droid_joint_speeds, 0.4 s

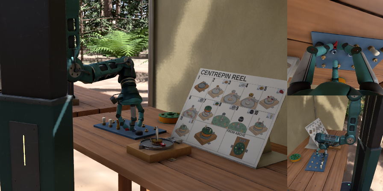R joints 21 -7 102 -38 -109 -75, 275 -144 37, 1 0 -100, 70 71 1, 40, tips 0 -15 152, 12 7 153, -48 28 152. Torso joints 826. Base. Camera -1225 -934 477, 88 43 -18, 44 -90 1

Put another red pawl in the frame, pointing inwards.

[0.10, -0.17, 0.63, -0.07, -0.12, 0.27, 0.83, 0.000, 0.000, 0.000, 0.000, 0.000, 0.000, 0.000, 0.000, 0.000, 0.000, 0.000, 0.000, 0.000]
